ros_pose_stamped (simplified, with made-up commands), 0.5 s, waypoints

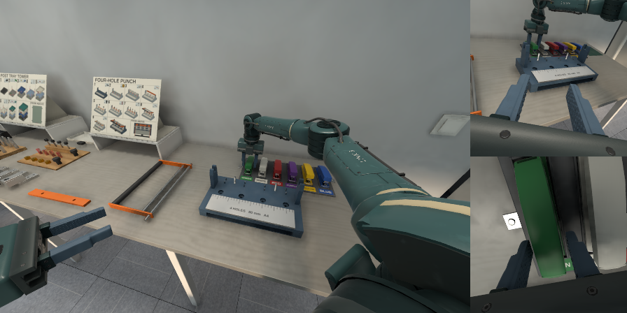R 593 -397 905, -1 3 -100, -68 -73 -2, 43. L 390 92 1072, 26 -95 -18, -96 -26 1, 48. Base. Camera 107 -44 1344, 72 -41 -55, -49 -87 0
right_pose: {position: {x: 0.5932, y: -0.3965, z: 0.9053}, orientation: {x: -0.930, y: 0.368, z: 0.008, w: 0.012}}
right_gripper: {position: 0.0432}
left_pose: {position: {x: 0.3902, y: 0.0920, z: 1.0718}, orientation: {x: 0.612, y: -0.463, z: 0.508, w: 0.391}}
left_gripper: {position: 0.0476}
base: {forward: 0.0000, left: 0.0000, turn_left: 0.000}

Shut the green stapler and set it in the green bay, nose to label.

right_pose: {position: {x: 0.5928, y: -0.3963, z: 0.9206}, orientation: {x: -0.928, y: 0.371, z: 0.006, w: 0.011}}
right_gripper: {position: 0.0499}
left_pose: {position: {x: 0.3902, y: 0.0919, z: 1.0716}, orientation: {x: 0.609, y: -0.466, z: 0.508, w: 0.392}}
base: {forward: -0.0003, left: -0.0003, turn_left: 0.000}
